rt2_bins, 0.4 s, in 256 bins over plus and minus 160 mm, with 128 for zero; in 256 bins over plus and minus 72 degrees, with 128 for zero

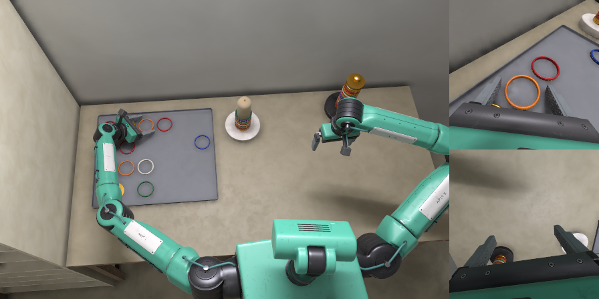R 451 -217 1071, 0 0 -100, 0 100 0, 110. L 781 440 779, 42 -70 -58, -85 -52 0, 84. Base. Camera -56 220 2281, 41 -6 -91, -15 -99 0

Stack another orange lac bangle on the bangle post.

0 128 128 128 128 128 128 0 128 128 128 129 128 128 126 128 128 128
